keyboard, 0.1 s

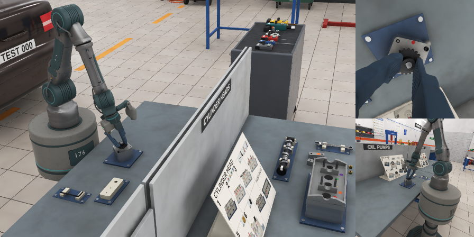R -298 984 1664, 22 96 15, 81 -27 52, 24. Base. Camera 1076, -2 46 89, 100 4 0

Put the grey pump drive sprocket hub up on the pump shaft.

> z15
